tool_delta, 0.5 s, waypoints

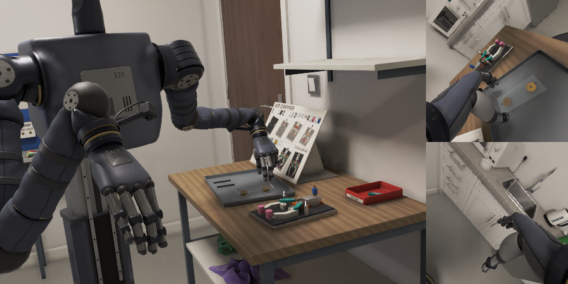R -138 262 634, 0 100 0, 60 0 -80, 96, tips 15 -12 123, 21 106 124, 4 106 125, -13 107 122, -28 104 102. L 144 453 1523, 1 100 0, -22 0 98, 72, tips 15 -3 124, 24 -90 125, 6 -91 125, -10 -40 66, -21 -39 59. Base. Camera 524, -2 20 98, 100 9 0

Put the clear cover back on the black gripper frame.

R501500499 L502502538500501498489t500494500i500507500m500505500r500500500l500500500 B500500500
